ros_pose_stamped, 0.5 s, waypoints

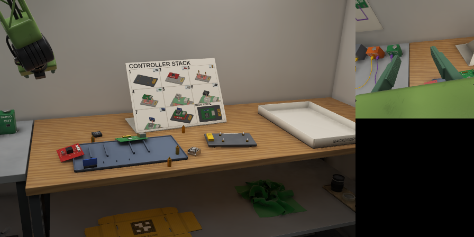R 689 104 1110, 67 60 -44, 71 -69 14, 74. Base. Camera -279 -851 1402, 86 39 -33, 42 -91 2
pose: {position: {x: 0.6894, y: 0.1036, z: 1.1097}, orientation: {x: -0.766, y: -0.363, z: -0.510, w: 0.149}}
gripper: {position: 0.0740}
base: {forward: 0.0000, left: 0.0000, turn_left: 0.000}

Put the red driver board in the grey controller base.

pose: {position: {x: 0.6859, y: 0.0901, z: 1.0718}, orientation: {x: -0.617, y: -0.662, z: -0.408, w: 0.123}}
gripper: {position: 0.0421}
base: {forward: 0.0001, left: -0.0001, turn_left: 0.000}
